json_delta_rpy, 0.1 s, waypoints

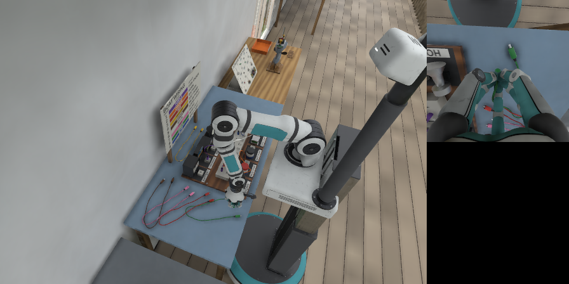R 286 99 867, -4 3 -100, 77 63 -1, 2, tips 0 -9 145, 8 -3 144, 5 6 145, -4 8 145, -9 -4 145. Base. Camera 178 816 2196, 22 -62 -76, -93 -38 4

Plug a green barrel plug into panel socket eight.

{"arm": {"position": {"x": 0.2, "y": -0.3, "z": 2.3}, "grip": 0.00, "thumb": {"thumb_x": 0.0, "thumb_y": 10.3, "thumb_z": -6.3}, "index": {"index_x": -13.9, "index_y": 5.1, "index_z": -9.9}, "middle": {"middle_x": -9.9, "middle_y": -13.0, "middle_z": -10.3}, "ring": {"ring_x": 9.0, "ring_y": -14.1, "ring_z": -11.1}, "little": {"little_x": 16.2, "little_y": 7.0, "little_z": -11.1}}}
